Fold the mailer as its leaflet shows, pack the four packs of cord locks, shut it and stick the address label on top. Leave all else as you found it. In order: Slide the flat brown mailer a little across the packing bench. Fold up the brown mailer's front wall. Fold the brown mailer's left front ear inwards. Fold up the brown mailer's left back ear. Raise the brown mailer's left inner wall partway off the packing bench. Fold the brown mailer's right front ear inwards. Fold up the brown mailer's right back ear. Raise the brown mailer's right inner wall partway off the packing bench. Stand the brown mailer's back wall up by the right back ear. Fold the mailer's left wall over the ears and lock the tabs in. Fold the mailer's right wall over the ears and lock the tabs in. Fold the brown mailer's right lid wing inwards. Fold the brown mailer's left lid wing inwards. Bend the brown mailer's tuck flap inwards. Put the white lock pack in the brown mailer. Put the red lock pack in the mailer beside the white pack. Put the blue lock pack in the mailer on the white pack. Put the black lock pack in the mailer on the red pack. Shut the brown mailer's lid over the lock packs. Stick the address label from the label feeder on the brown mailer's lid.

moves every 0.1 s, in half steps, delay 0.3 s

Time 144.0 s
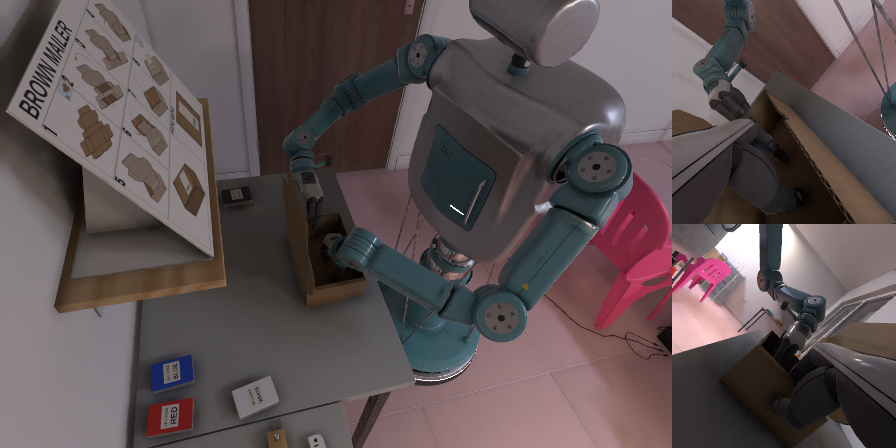C547 R504694430505588454525454415000t515537622i516556624m506546563e529654532 L516700400484599496528500404026t516482625i515425625m506456574e591658348

R501494496
Li500498501
R501494496504498501500 Lt501499500i500500501
R502496494518498504500 Lt500493499i501506499m500500499
R503496492527498508500 Lt501487498i502511498m500500497
R503498492531500509500 Lt500490499i501509499
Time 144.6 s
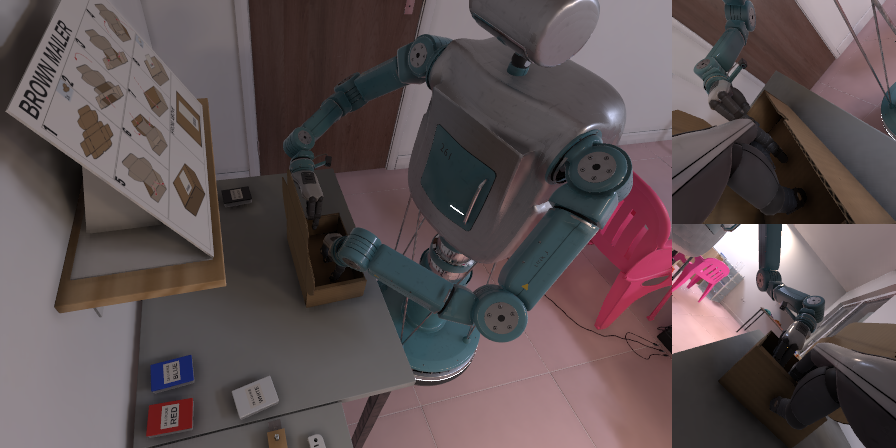C547 R504694430505589454524454415000t515537622i517556624m506546562e530655532 L516700400484599496528500404027t515482624i515425625m506456574e591658348

R503500492533500508500 Lt501492499i501504499m500500497
R503500492535500508500 Lt501497500i500499500m500500497
R503502492536500511500 Lt501501501i500497501m500500497
R500502494535500510500 Lt501503501i499496501m500500497
